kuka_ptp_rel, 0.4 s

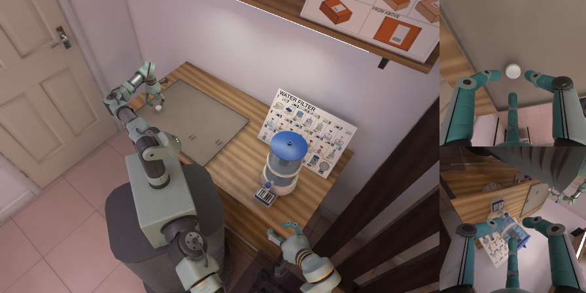R joints 60 78 -42 119 -75 91 103, 354 -248 299, -1 76 -64, -1 64 76, 40, tips 0 -28 147, 24 14 147, -24 14 147. L joints 114 116 -110 73 -135 108 -121, 114 763 75, 0 0 -100, 70 -72 0, 48, tips 0 32 146, 28 -16 147, -28 -16 146. Torso joints 343. Base. Camera 57 -494 1268, 20 55 -81, 94 -35 -2

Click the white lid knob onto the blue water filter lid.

L: PTP_REL {A1 3.51, A2 0.27, A3 -5.82, A4 -1.43, A5 1.47, A6 -4.37, A7 1.61}
